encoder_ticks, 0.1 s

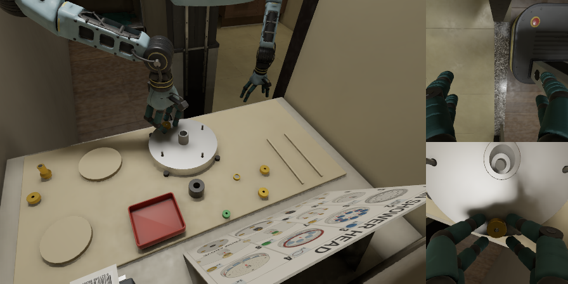R joints 49 71 -92 132 51 -70 132, 284 -233 855, 0 0 -100, 44 -90 0, 26, tips 19 -22 131, 19 20 131, -19 20 131, -19 -20 131. L joints -61 32 -14 98 5 -32 120, 0 310 640, 0 0 -100, 0 -100 0, 112, tips 19 66 131, 19 -66 131, -19 -66 131, -19 66 131. Torso joints 783. Base. Camera 818 -359 1358, -60 33 -73, 41 91 8
2608,2854,1002,3548,2632,1247,3553,26,19,-22,131,19,20,131,-19,20,131,-19,-20,131,1358,2416,1893,3159,2110,1680,3414,112,19,66,131,19,-66,131,-19,-66,131,-19,66,131,783,0,0,2048

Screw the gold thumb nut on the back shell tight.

2630,2879,976,3552,2637,1267,3147,38,19,-26,131,19,27,131,-19,25,131,-19,-27,131,1358,2416,1893,3159,2110,1680,3414,112,19,66,131,19,-66,131,-19,-66,131,-19,66,131,783,0,0,2048
